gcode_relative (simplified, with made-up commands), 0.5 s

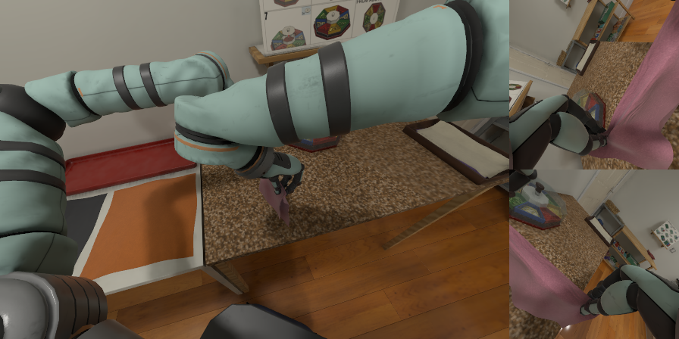R 396 70 981, 0 0 -100, 54 -84 0, 0, tips 13 32 106, 18 42 105, 5 43 107. L 560 177 978, 21 13 -97, -54 84 0, 0, tips 11 -32 104, 18 -40 105, 4 -41 106. Base. Head 20 36. Camera 199 34 1268, 60 28 -75, 33 -94 -8

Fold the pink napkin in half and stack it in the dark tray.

T1 G91 G1 X-0.2 Y0.0 Z0.1
T2 G91 G1 X-0.2 Y0.0 Z0.1
M100 (base) 67.5 -103.9 0.0
